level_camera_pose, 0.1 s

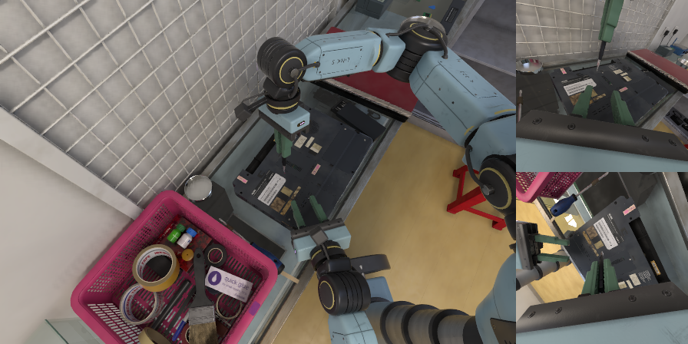R 31 563 322, 4 95 -30, -59 26 76, 9. L 76 622 208, -24 34 91, 97 0 25, 34. Camera 734, -4 90 43, 100 5 0
R508641330504595470441526576009 L519656302476534591597500525034

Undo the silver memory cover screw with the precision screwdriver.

R508643338502599486449513585000 L519657303476534591597500525034
